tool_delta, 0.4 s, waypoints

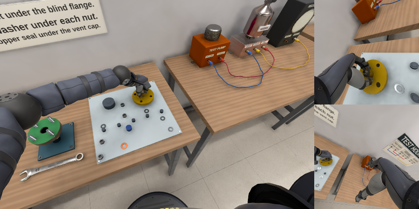R 215 94 397, 0 100 0, -17 0 99, 96, tips 15 -12 123, 21 106 124, 4 106 125, -13 107 122, -28 104 102. L -75 562 510, 0 100 0, -45 0 -90, 24, tips 15 -24 124, 24 -64 126, 7 -63 125, -10 -40 66, -21 -39 60. Camera 603, 0 79 61, 100 0 0

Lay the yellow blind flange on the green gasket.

R500500500500500500500 L500500500500500500481t502478494i498510497m499509496r500500497l501500497
